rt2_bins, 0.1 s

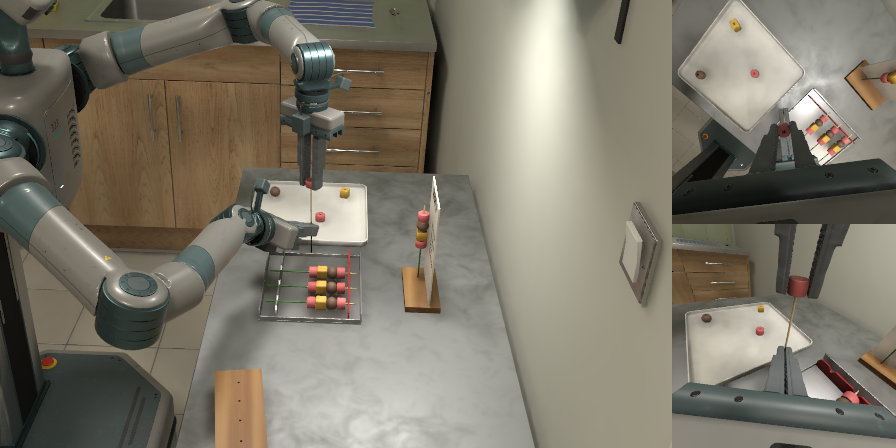R 638 -26 60, 54 72 -43, 80 -60 0, 2. L 637 -28 178, 0 0 -100, 80 -60 0, 21. Base. Camera 695 -1573 1005, 0 86 -51, 100 2 3

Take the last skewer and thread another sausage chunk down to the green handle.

0 128 128 128 128 128 128 255 128 128 128 128 128 128 193 128 128 128
